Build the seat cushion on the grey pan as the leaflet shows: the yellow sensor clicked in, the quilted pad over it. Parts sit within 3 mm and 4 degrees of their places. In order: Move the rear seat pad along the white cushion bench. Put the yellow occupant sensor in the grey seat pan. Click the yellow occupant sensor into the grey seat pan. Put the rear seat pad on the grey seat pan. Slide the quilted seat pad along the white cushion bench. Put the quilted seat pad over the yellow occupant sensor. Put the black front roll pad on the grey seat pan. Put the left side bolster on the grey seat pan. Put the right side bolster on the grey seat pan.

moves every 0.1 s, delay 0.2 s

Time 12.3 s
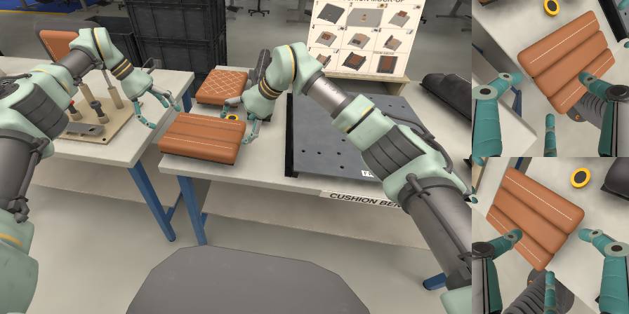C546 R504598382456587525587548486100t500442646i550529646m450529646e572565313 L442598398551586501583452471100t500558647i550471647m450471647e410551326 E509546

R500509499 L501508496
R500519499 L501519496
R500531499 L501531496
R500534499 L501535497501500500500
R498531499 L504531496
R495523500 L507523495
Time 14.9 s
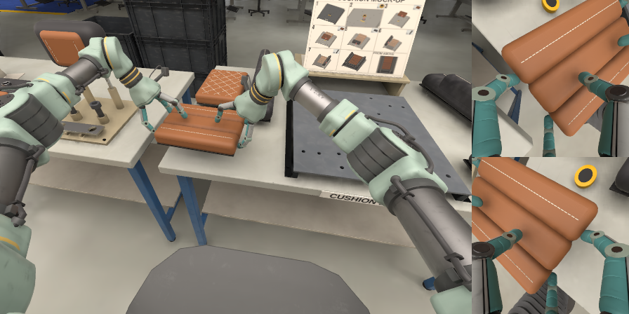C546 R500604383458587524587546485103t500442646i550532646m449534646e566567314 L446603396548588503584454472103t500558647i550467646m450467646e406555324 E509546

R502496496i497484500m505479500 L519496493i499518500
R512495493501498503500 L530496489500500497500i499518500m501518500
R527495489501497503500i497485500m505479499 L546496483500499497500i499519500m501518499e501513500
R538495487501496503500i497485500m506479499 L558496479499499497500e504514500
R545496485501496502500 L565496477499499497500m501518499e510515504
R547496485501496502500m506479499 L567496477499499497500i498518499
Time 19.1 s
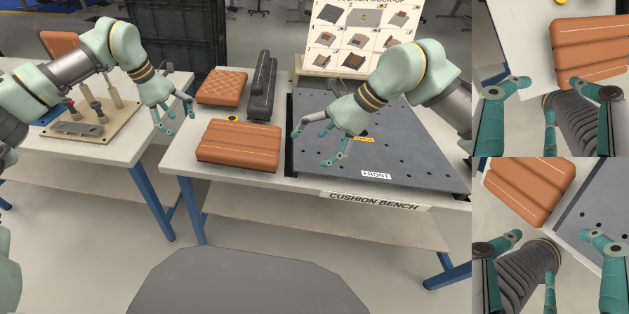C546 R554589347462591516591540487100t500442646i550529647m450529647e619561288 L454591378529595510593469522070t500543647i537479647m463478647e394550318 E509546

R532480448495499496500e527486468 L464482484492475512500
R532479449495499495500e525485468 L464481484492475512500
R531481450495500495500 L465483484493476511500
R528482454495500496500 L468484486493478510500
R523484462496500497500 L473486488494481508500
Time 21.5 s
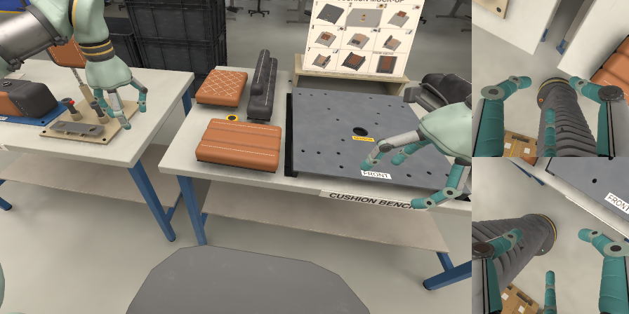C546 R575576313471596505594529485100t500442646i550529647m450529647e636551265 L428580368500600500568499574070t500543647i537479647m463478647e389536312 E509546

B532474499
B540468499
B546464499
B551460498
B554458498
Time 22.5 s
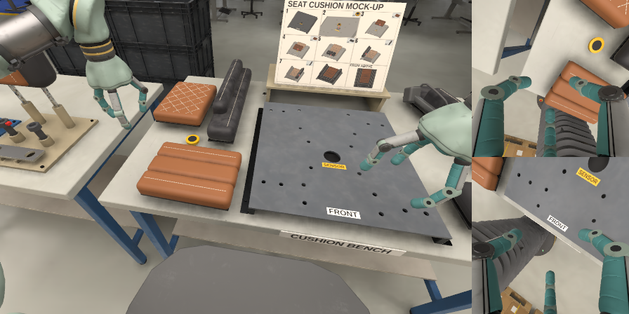C546 R575576314471596505594529484100t500442646i550529647m450529647e638551267 L428580368500600500568500574070t500543647i537479647m463478647e391536314 E509546

B544466499
B537471499
B529477499
B521483499
B512490500
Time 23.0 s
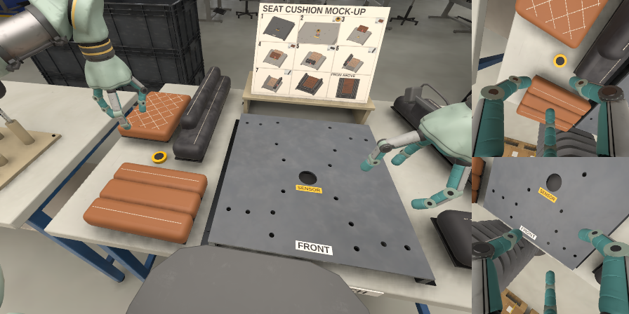C546 R575577313471596505594530484100t500442646i550529647m450529647e636551265 L428580368500600500568500574070t500543647i537479647m463478647e388536312 E509546

hold
hold
hold
hold
hold
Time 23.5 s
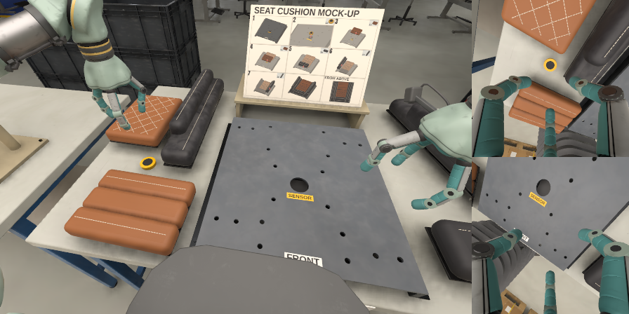C546 R575576313471596505594529485100t500442646i550529647m450529647e636551265 L428580368500600501568499574070t500543647i537479647m463478647e388536312 E509546

hold
hold
hold
hold
hold
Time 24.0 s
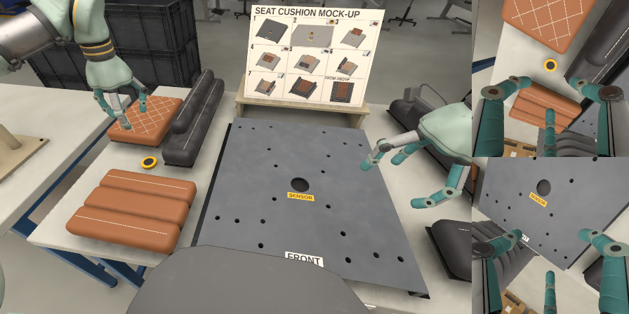C546 R575576313471596505594529484100t500442646i550529647m450529647e635551265 L428580368500600500568500574070t500543647i537479647m463478647e388536312 E509546

hold
L500510499
L501523499
L500540499
L501550499
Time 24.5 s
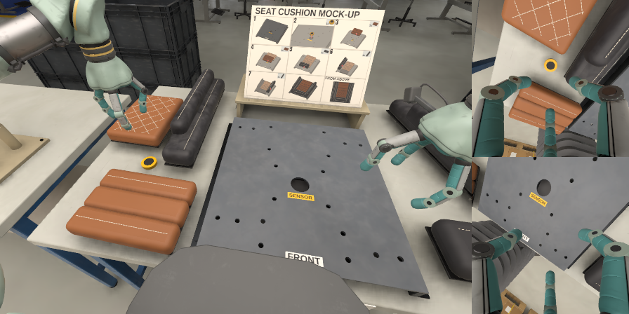C546 R575576313471596505594529484100t500442646i550529647m450529647e636551265 L428583368500600500568500574070t500543647i537479647m463478647e388538312 E509546

L500555499
L501554499500501500500
L500546499
L501536499
L500521499
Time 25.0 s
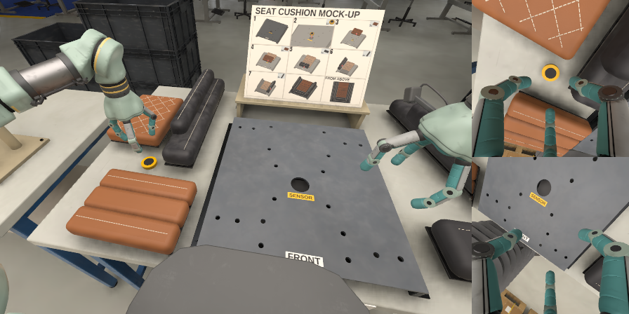C546 R575576313471596505594529484100t500442646i550529647m450529647e636551265 L429605368500600500568500573070t500543647i537479647m463478647e386551312 E509546

hold
hold
hold
L500509499
L500519499
L500528499
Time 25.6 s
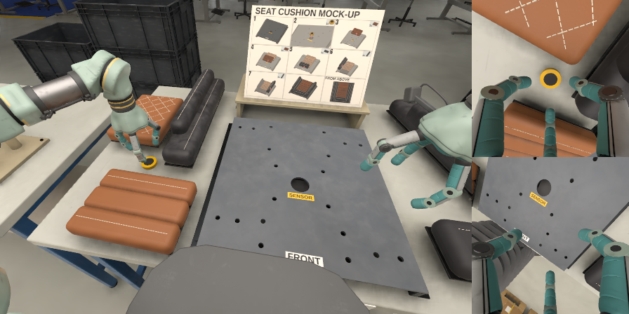C546 R575576313471596505594529484100t500442646i550529647m450529647e636551265 L429611368500600500568500573070t500543647i537479647m463478647e386554312 E509546

L500529500
L500526499
L500521499
L500512499
hold
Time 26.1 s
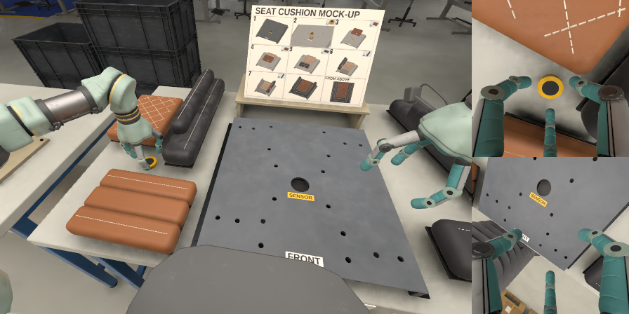C546 R575576313471596505594529484100t500442646i550529647m450529647e636551265 L429622368500600500568500573070t500543647i537479647m463478647e387560312 E509546

L500500499
hold
hold
Lt500491500i493504500m507505500
Lt500488500i490506500m510506500
Lt500487500i489506500m511506500
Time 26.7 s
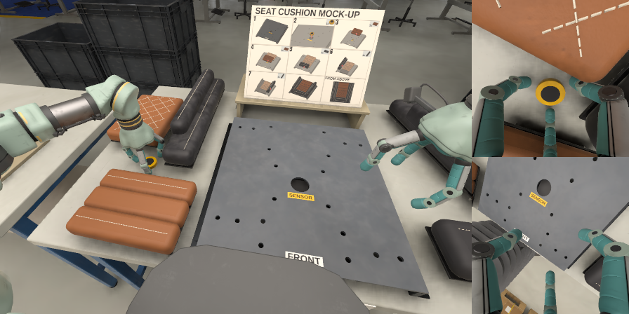C546 R575576313471596505594529484100t500442646i550529647m450529647e636551265 L429625369500600500568500573067t500541647i536479647m464479647e387561312 E509546

Lt500498499i498501499m502501499
Lt500493498i492504498m508505498
Lt500489496i487508495m514508495
Lt500485495i483510493m517510493
Lt500487496
L500493499i484509494
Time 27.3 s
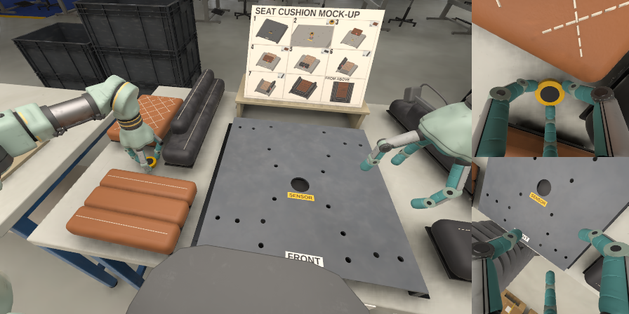C546 R575576313471596505594529484100t500442646i550529647m450529647e636551265 L429625368500600500568500573044t500529646i526485646m474485646e387561312 E509546

L500484499
L500471499
L500459499
L500452499
L501448499
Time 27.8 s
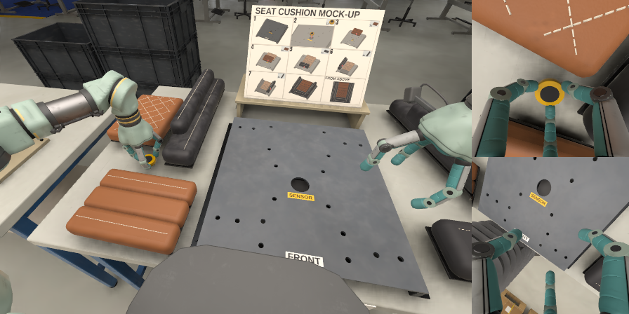C546 R575576313471596505594529484100t500442646i550529647m450529647e636551265 L429619368500600500568500573043t500528646i526485646m474485646e386557312 E509546

L501452499
L501459499
L500471498
hold
hold
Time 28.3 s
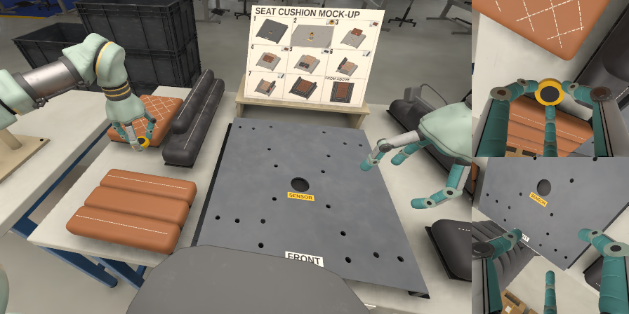C546 R575576313471596505594529484100t500442646i550529647m450529647e636551265 L429600369500600500568500573043t500528646i526485646m474485646e386547312 E509546

L500498499
hold
hold
L511499496
L524499494
L541499490
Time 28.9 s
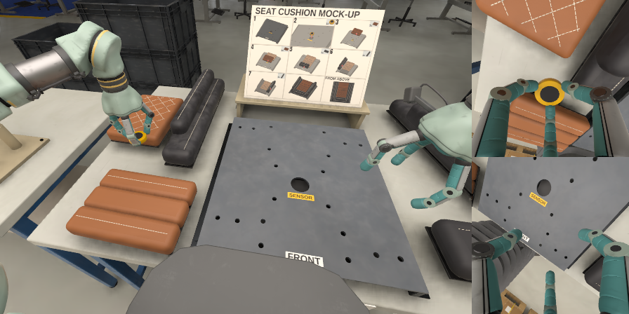C546 R575576313471596505594529484100t500442646i550529647m450529647e636551265 L429597368500600500568500573043t500528646i526485646m474485646e387546312 E509546

L551498488
L559499485
L563499484
L565499484501500499500e537507524
L565498484e541507524
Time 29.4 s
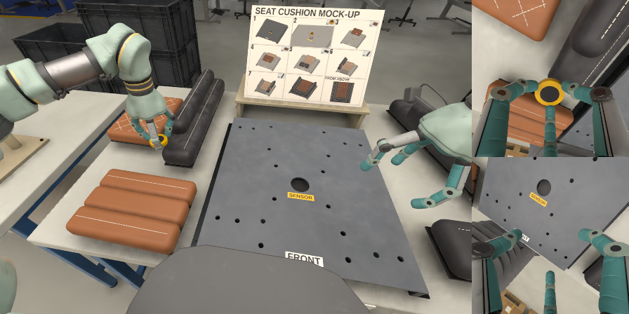C546 R575576313471596505594529484100t500442646i550529647m450529647e636551265 L451598363500600500568500573043t500528646i526485646m474485646e396547319 E509546

L565498484e545508524
L565499484
L565498484
L565499484
L564499484
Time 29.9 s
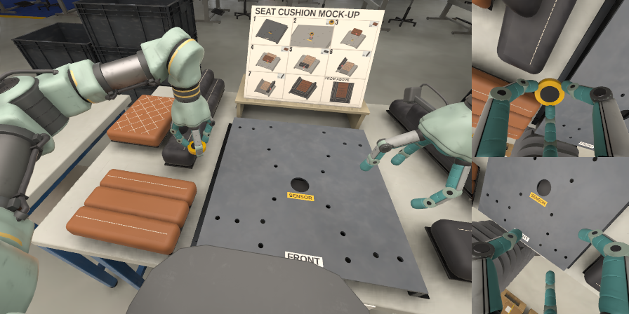C546 R575577313471596505594529484100t500442646i550529647m450529647e636551265 L479598357500600501568499573043t500528646i526485646m474485646e415550329 E509546

L564498484
L564498484
L564499484
L564499484501500499500e562504504
L564499484e562505500
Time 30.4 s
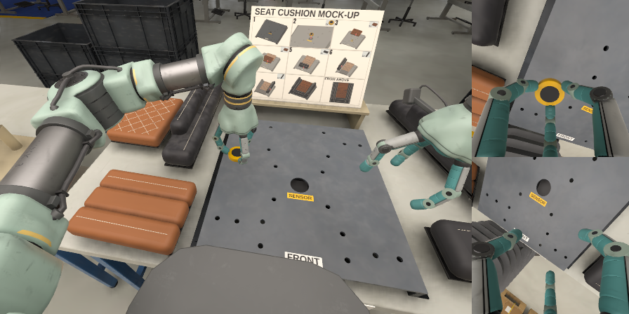C546 R575577313471596505594529484100t500442646i550529647m450529647e635551264 L507598350500600501568499573043t500528646i526485646m474485646e439549334 E509546

L563499484
L561498485
L555498486m516508494
L548501488
L537511490
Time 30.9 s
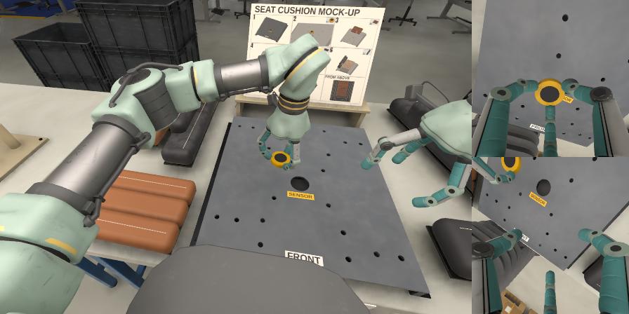C546 R575575313471596505594530485100t500442646i550529647m450529647e635550265 L534596343500600501568499573043t500528646i526485646m474485646e465548332 E509546

L527522493
L515530496
L506529498
L500519499
hold
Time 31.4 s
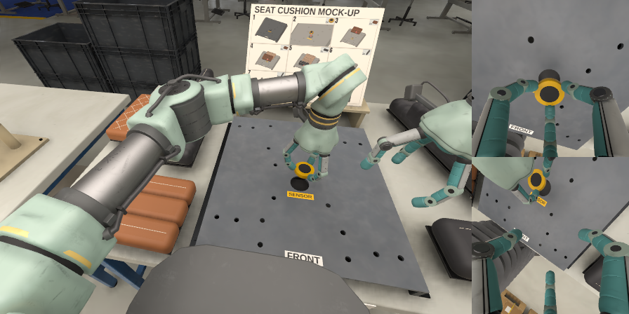C546 R575575313471596505594529484100t500442646i550529647m450529647e635550265 L546606341501600501568499573043t500528646i526485646m475485646e476554329 E509546

hold
L499499499
L499499499
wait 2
L498499499
L497499499
hold
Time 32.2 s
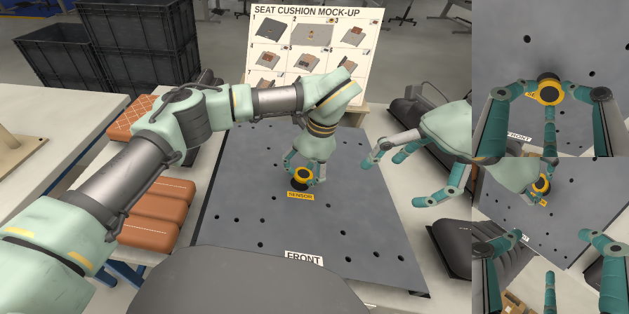C546 R575575313471596505594530484100t500442646i550529647m450529647e635550265 L546608341501600502568498573043t500528646i526485646m475485646e475555329 E509546

hold
hold
L499506499501500501500
L499514498
L499518497
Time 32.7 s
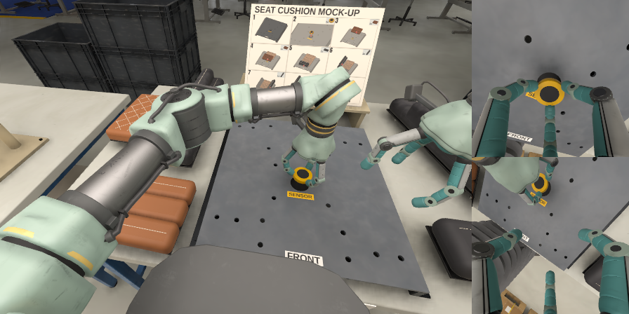C546 R575575313471596505594529484100t500442646i550529647m450529647e635550265 L545609341501600502568498573043t500528646i526485646m475485646e475556329 E509546

L499514497e503514498
L499510498e503511498
L499507499e503509498
L498504499
hold
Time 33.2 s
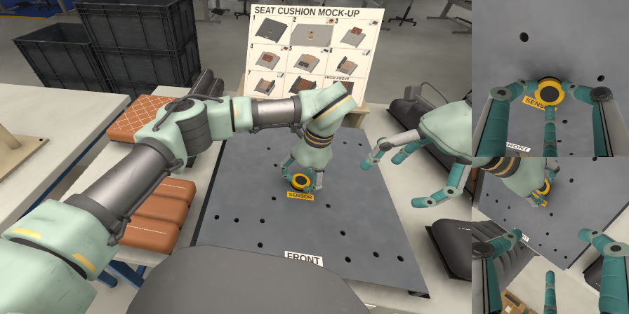C546 R575576313471596505594529484100t500442646i550529647m450529647e635551265 L545616340500600502568498573043t500528646i526485646m475485646e475561329 E509546

hold
hold
L499499499t500494498i491504498m508505498
Lt500499500i499500500m501500500
Lt500502500i501499500m499499500
Lt500503500i502499500m498499500
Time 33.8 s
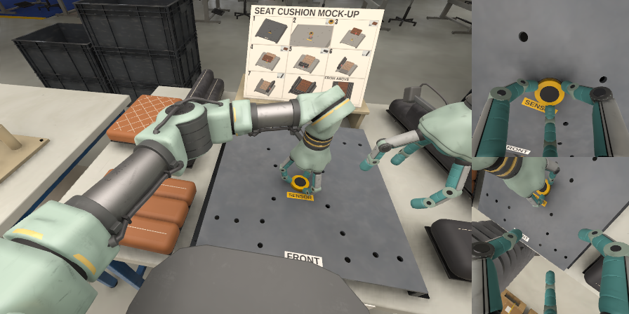C546 R575576313471596505594529484100t500442646i550529647m450529647e635551265 L545617340500600502568498573044t500528646i527484646m474484646e475562329 E509546

Lt500504500i503499500m497498500
Li503499500m496498500
Li503498500
Lm496498500
Li502499499
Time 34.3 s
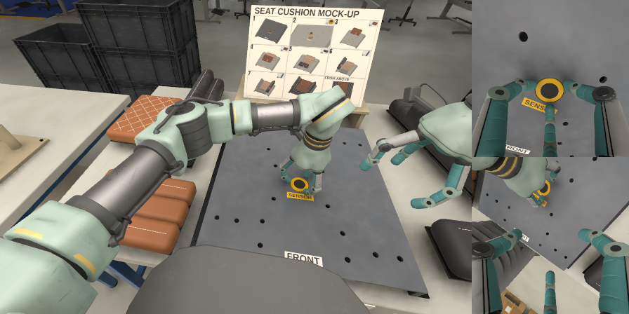C546 R575576313471596505594530484100t500442646i550529647m450529647e635551265 L545617340500600502568498573051t500533646i530483646m472483646e475562329 E509546

hold
Li499500500
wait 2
Lt500507500i504498500m493496501
Lt500508500m491496501
Lm490496501
Li502499500m492496501
hold
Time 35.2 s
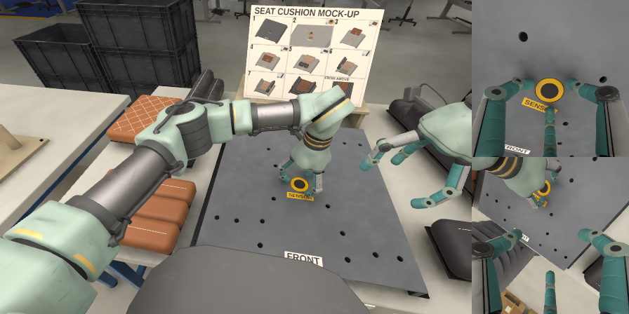C546 R575576313471596505594529484100t500442646i550529647m450529647e635551265 L545617340500600502568498573064t500540647i534480646m465479646e475562329 E509546

Lm496498501
hold
Lm497499501
Lm498499501
Lm499500501
L499499499t500492500i493504500m506504500
L499496499t500488500i490506500m510506500
L499495500t500488500i490506501m511506500
Lt500488500i490506500m511506500
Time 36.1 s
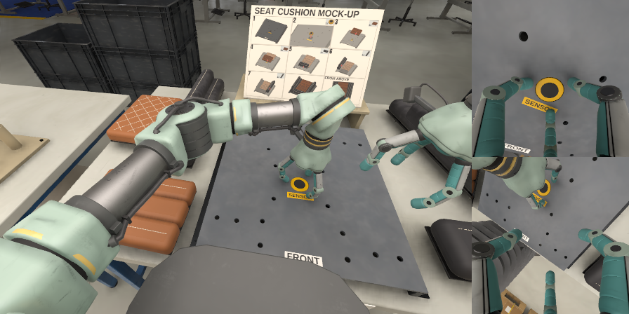C546 R575576313471596505594530484100t500442646i550529647m450529647e635551265 L545616340500600502568498573058t500535647i530482646m465480647e475562329 E509546

Lt500488500i490506500m511506500
Lt500490500i490506500m511506500
Lt500495500i496503500m511506500
L499498499499500500500t500497500i496502500m505503500
Li499501499m501501499
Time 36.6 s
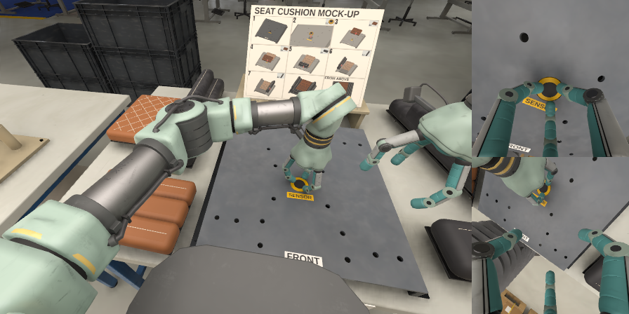C546 R575576313471596505594529484100t500442646i550529647m450529647e635551265 L545615341500600502568498573024t500518647i517490647m481489647e475561329 E509546

L498498500t500493497i491505496m507504496
Lt500499500i499500500m502501500
hold
L499498499499500500500i503498502
hold
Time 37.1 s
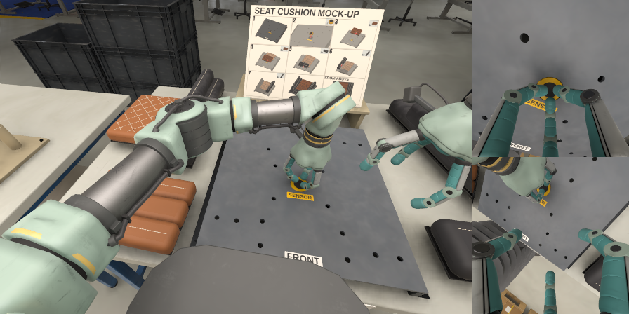C546 R575576313471596505594529484100t500442646i550529647m450529647e635551265 L545615341500600501568499573016t500515646i513492646m486492646e475561329 E509546

L499498499t500501500
hold
L499499500
L499501500
L499503499
L498505499
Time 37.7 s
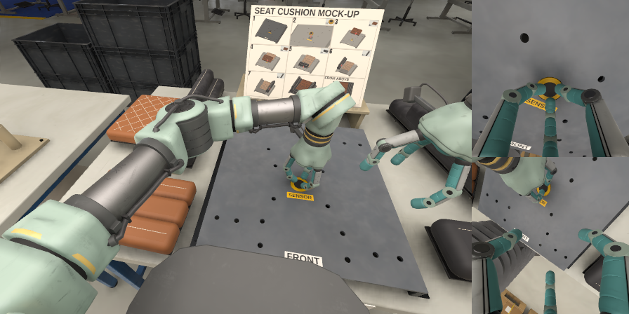C546 R575576313471596505594529484100t500442646i550529647m450529647e635551265 L545615341500600500568500573018t500517647i514491647m485491647e476561329 E509546

L498506499
L498506499
L499508499
L499511499
L499514500
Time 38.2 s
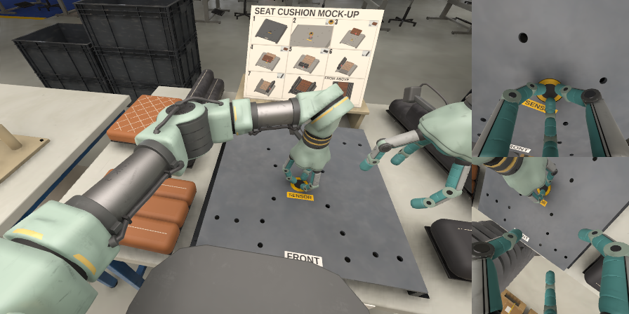C546 R575576314471596505594529485100t500442646i550529647m450529647e635551265 L545617341500600501568499573018t500517646i515492646m485492646e476562329 E509546

L499517500
L498519500
L498521499t500497499i496503498m504503498
L498522499t500491496i488507494m512507494
Lt500484492i480512488m520512488
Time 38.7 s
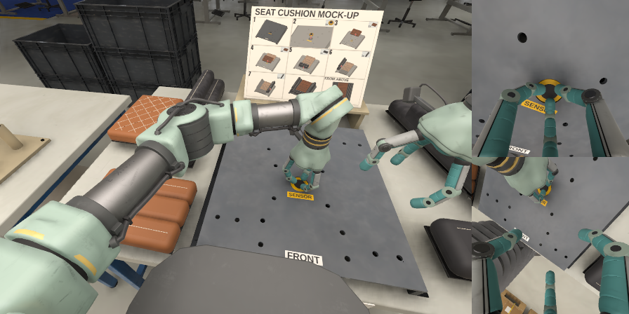C546 R575576314471596505594529485100t500442646i550529647m450529647e635551266 L546617342501600501568499573018t500516646i515491645m485491645e476563330 E509546

Lt500478488i475516481m525516481
Lt500480489i477513481m523513481
L493516493t500483492i479510484m521511484
Lt500485493i481509486m519509486
Lt500486494i482508487m518508487
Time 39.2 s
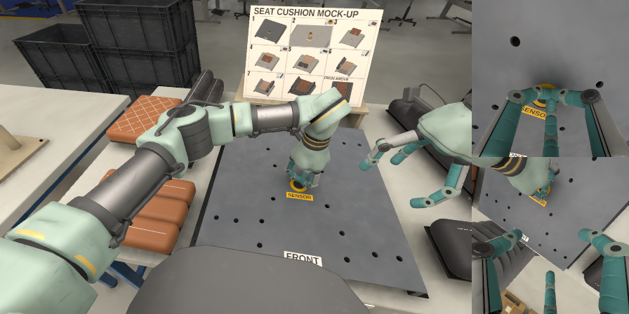C546 R574576314471596505594530484100t500442646i550529647m450529647e635551265 L546619343502600503568496573000t500509640i505499640m495499640e475563329 E509546

Lt500488495i484507489m515507489
R495500500 L493510494t500493498i489504493m511504493
R488501499 L493498494t500514505i510492504m490492504
R479503499501500501500 L494482494t500539507i535477507m464478507
R471504498502500501500 L496464496t500543505i544473505m456473505
R464506498502500502500 L493450498499501500500t500541501i536479502m463478502e498469503
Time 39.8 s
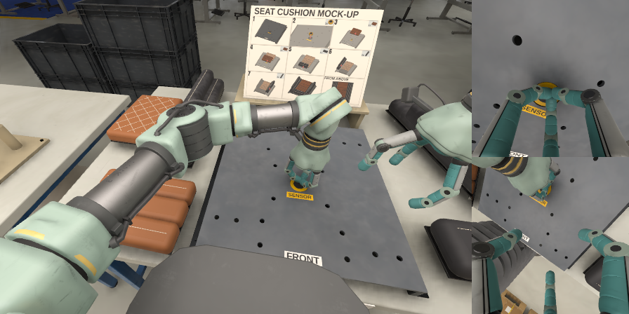C546 R573577314471596505594530484100t500442646i550529647m450529647e634551267 L545618341501600501568499573007t500514642i509496642m491496642e475562329 E509546

R459507497502500502500 L483448496501503499500t500519499i519489499m481489499e484471506
R455508497502500502500 L466460494502507497500t500506499i507496499m493496499
R452508498503500502500 L448476493503510495500t500499500
R451508498503500502500 L436490491504513494500
R452508498503500503500 L430497490504514494500
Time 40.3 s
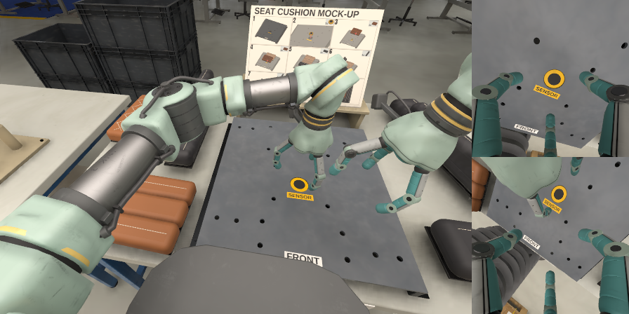C546 R557580313469595508593532485100t500442646i550529647m450529647e627556278 L538600340502600502572497570101t500559646i550471647m450471647e464552333 E509546

R453508497 L429499490504515494500
R453509497502500503500 L430499490504515494500e420511495
R453509497503501502500 L430499490504515494500e420513488
R452509497503501502500 L430499490504515495500
R453507498503500502500e463511528 L429497490504514495500
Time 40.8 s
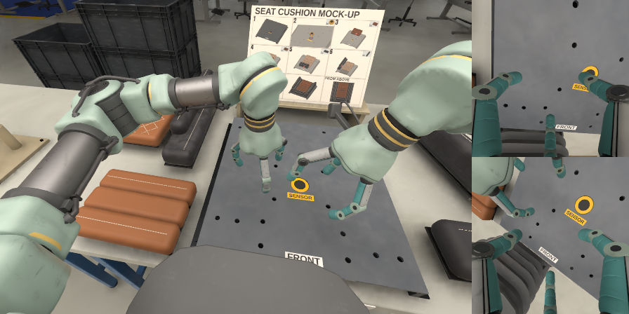C546 R537584313465593512592536486100t500442646i550529647m450529647e616561291 L510598337513599507584485553101t500558646i551471647m449471647e430555333 E509546

R452509497503500503500 L430499490505514494500
R453510497 L430500490505514494500
R453508498503500502500 L431498490505515494500
R454508498503500502500 L431498490504515494500
R454509498503500503500 L431499490504515494500
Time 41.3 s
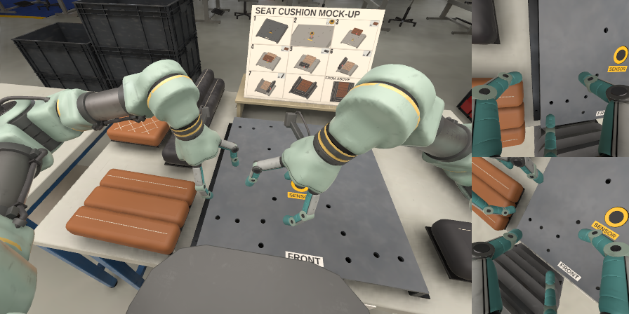C546 R516588312463592515591539487100t500442646i550529647m450529647e599565303 L480599333524597510591474532101t500558646i551471647m449471647e395559318 E509546

R454509497503500503500 L431499491504514494500
R454509497503500503500 L431498490505514494500
R454508497e456511513 L431498490505515494500
R455509497502500502500e458510511 L431498490505515494500
R455509497502501502500e457510509 L431498491505515495500
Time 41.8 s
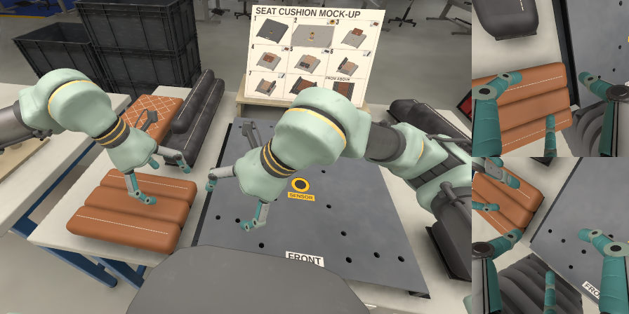C546 R496593312460590519590543489100t500442646i550529647m450529647e581568311 L451599330535593510593464510101t500558646i551471647m449471647e367557288 E509546

R456509497503501503500e460507507 L431499491505514495500
R459507498503500503500 L433498491505514495500
R463506498503500502500e470499505 L436499491504514494500
R469505498502500502500e474497503 L444498492504513495500
R476504498e481493503 L455499493503511496500
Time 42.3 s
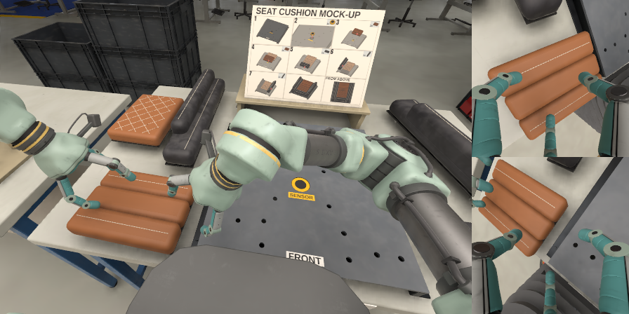C546 R477597312457588522588546490100t500442646i550529647m450529647e564570314 L421598326545589508589456487101t500558646i551471647m449471647e357549260 E509546

R484503499501500501500e488495502 L470498495503507498500
R492501499501500501500 L485499497
L495498498
hold
hold
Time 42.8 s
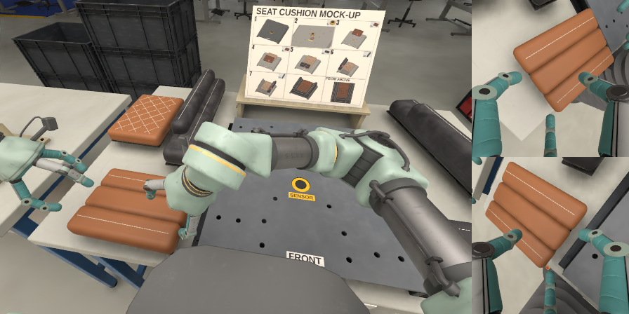C546 R468599312456587524588547491100t500442646i550529647m450529647e559568315 L406598325551586506584452475101t500558646i551471647m449471647e357546253 E509546

hold
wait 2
L503499499500501500500
hold
R502499499 L503499499
hold
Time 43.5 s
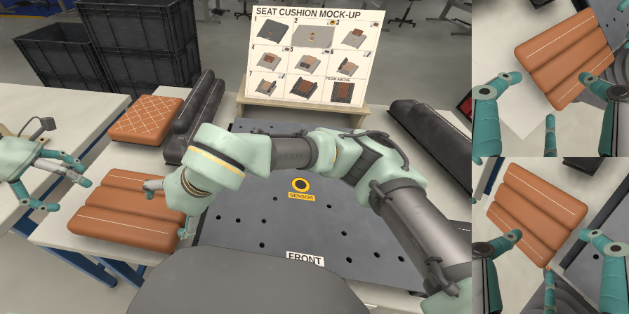C546 R468599312456586524588547491100t500442646i550529647m450529647e559568315 L406598325551586505584452474101t500558646i551471647m449471647e356546254 E509546

hold
L501498499
E501500
E511500
E527500
E536500
E530500
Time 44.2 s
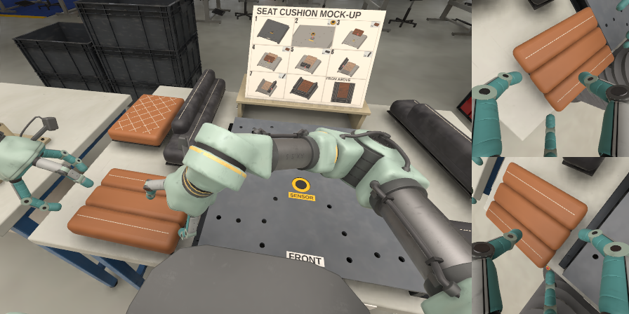C546 R470599312456586525587547489100t500442646i550529647m450529647e561568314 L408598326551586504584452473101t500558646i551471647m449471647e357546256 E510546

hold
hold
hold
hold
hold
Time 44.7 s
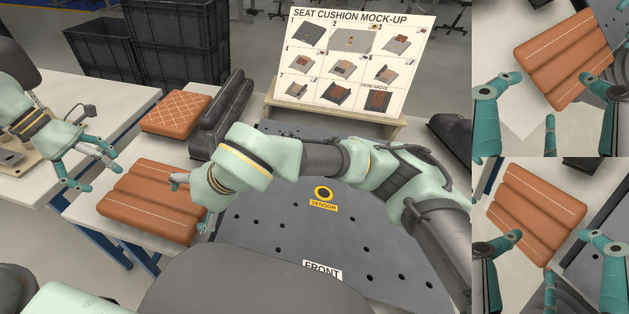C546 R480599315459586530585547479100t500442646i550529647m450529647e570568306 L420598336551586498580452463101t500558646i551471647m449471647e361546273 E517546

hold
R500508498 L500509499
R500519498e503508498 L500520499
R500530498e506511497 L500531499
R501534499 L501535499500500500500
R498530500 L503531498
R495523501 L506524497
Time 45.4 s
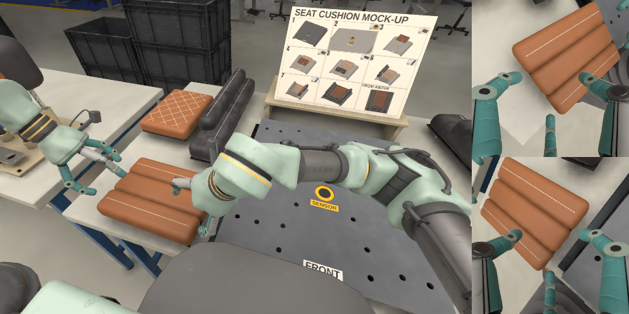C546 R480605315459586530585547479100t500442646i550529647m450529647e572571305 L420605337551586498580452463101t500558646i551471647m449471647e361547274 E517546

R491513502 L510513496
R488505503e489499502 L513505495500501500500
R487501503e488493504 L515500494
R487499503e489489505 L514498493
R490498502e491494503 L512499494m501502500
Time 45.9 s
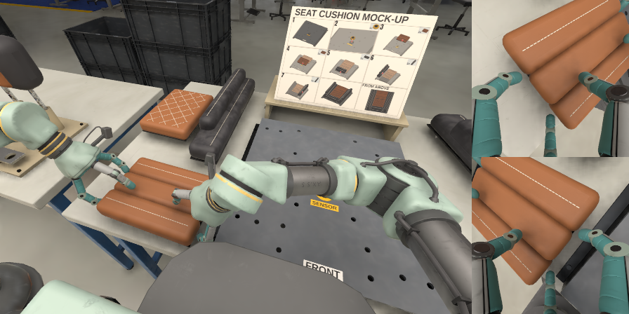C546 R477614316460586530585547479100t500442646i550529647m450529647e569574305 L423614336551586498579452463101t500558646i551471647m449471647e362548276 E517546

R493497502i499495500m500496500 L509498495i499505501
R495489501i498493501m501494500 L507490497i497507501m501506501
R496479500i497492501 L506480497m502507501
R496463500i497491501m502491500 L505464497i497511501m502509501
R497452499i497489501m503490501 L505454496i498513501m503511501
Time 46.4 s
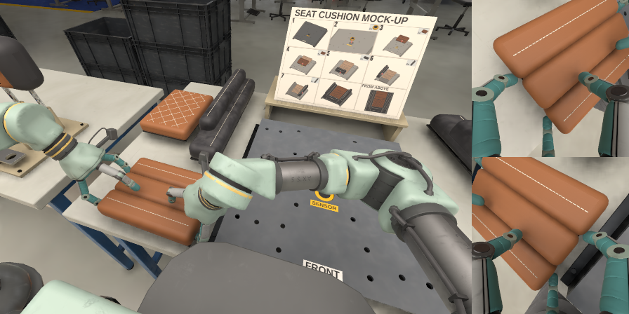C546 R475613317461587529586546478106t500442646i551537646m449537646e567570306 L425613335550587498580453463107t500558647i551463646m449463646e362548275 E517546

R497446499i497488501m503488501 L505447496i497514501m503512501
R497446499i496487501m503487501 L506447497i497515501m503513501
R497453500i496485501m504486501 L506454497i495514501m504514501
R496462500i496484501m504485501 L506463497i495515501m504515501
R496475500i496483501m504484501 L506477496i496515501m504516501
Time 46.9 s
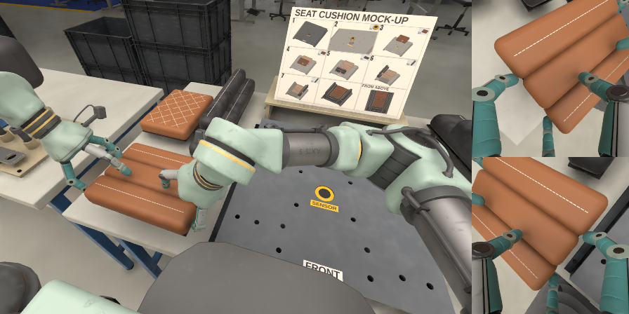C546 R475594317461587529586546478106t500442646i550537646m449536646e566556308 L425594335549587498580454463106t500558647i551465646m449464646e361546275 E517546

Ri496483501m504483501 L506487496i495516501m505517501
Ri496482501m505482501 Li496517500m505518501
Ri496481501m505481501 L507497496i496518500m506519501
Ri496480500m505481500 Li496518500m506520501
R497497502i496479500m505480500 L509498496i496519500m506521500
